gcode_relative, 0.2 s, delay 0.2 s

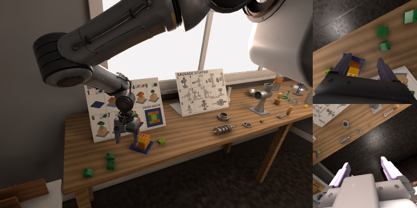R 428 -346 544, 0 0 -100, 0 -100 0, 94. L 309 439 81, 0 0 -100, 29 96 0, 75. Base. Camera -302 386 595, 88 -10 -46, -9 -99 5

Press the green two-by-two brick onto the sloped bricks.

T2 G91 G1 X-20.8 Y19.8 Z-10.5 A0.0 B0.1 C2.6 S75.3
